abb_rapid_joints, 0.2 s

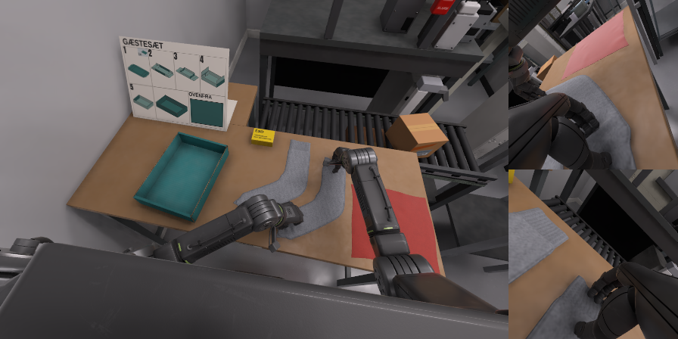R joints 18 15 -15 79 7 -58 19, 573 -226 814, 0 0 -100, 100 -8 0, 34, tips 13 16 105, 17 63 105, 3 62 105, -10 62 102, -23 65 92. L joints 7 14 -55 106 16 -60 -4, 327 -71 814, 0 0 -100, -49 87 0, 33, tips 12 -16 105, 18 -62 105, 3 -62 105, -11 -62 102, -23 -63 92. Torso joints 818. Base. Head 8 59. Camera 119 9 1473, 51 7 -86, 14 -99 0
T_ROB_R: MoveAbsJ [17.6,14.7,-15.2,79.5,6.9,-58.0,19.0], vmax, fine, tool0;
T_ROB_R: g_MoveTo 34.2;
T_ROB_R: Set_thumb [12.7,15.6,104.7];
T_ROB_R: Set_index [17.4,62.6,105.3];
T_ROB_R: Set_middle [3.4,62.1,105.1];
T_ROB_R: Set_ring [-10.3,62.4,102.1];
T_ROB_R: Set_little [-23.1,64.5,91.8];
T_ROB_L: MoveAbsJ [6.9,14.1,-55.0,105.5,16.2,-60.5,-4.2], vmax, fine, tool0;
T_ROB_L: g_MoveTo 33.4;
T_ROB_L: Set_thumb [12.4,-15.8,104.6];
T_ROB_L: Set_index [17.7,-61.8,105.2];
T_ROB_L: Set_middle [3.2,-61.7,105.2];
T_ROB_L: Set_ring [-10.5,-61.8,102.2];
T_ROB_L: Set_little [-22.8,-63.4,91.6];
Set_torso [818.5];
Set_base [0.0,0.0,0.0];
Set_head [8.3,58.8];

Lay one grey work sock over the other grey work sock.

T_ROB_R: MoveAbsJ [16.9,14.9,-15.1,80.2,6.9,-58.2,19.2], vmax, fine, tool0;
T_ROB_R: g_MoveTo 25.9;
T_ROB_R: Set_thumb [12.7,20.1,104.7];
T_ROB_R: Set_index [17.4,57.5,105.3];
T_ROB_R: Set_middle [3.4,57.1,105.1];
T_ROB_R: Set_ring [-10.3,57.3,102.1];
T_ROB_R: Set_little [-23.1,59.5,91.8];
T_ROB_L: MoveAbsJ [7.4,13.4,-55.1,104.5,16.2,-60.4,-4.3], vmax, fine, tool0;
T_ROB_L: g_MoveTo 25.6;
T_ROB_L: Set_thumb [12.5,-19.7,104.6];
T_ROB_L: Set_index [17.7,-56.8,105.2];
T_ROB_L: Set_middle [3.2,-56.7,105.2];
T_ROB_L: Set_ring [-10.5,-56.8,102.2];
T_ROB_L: Set_little [-22.8,-58.4,91.6];
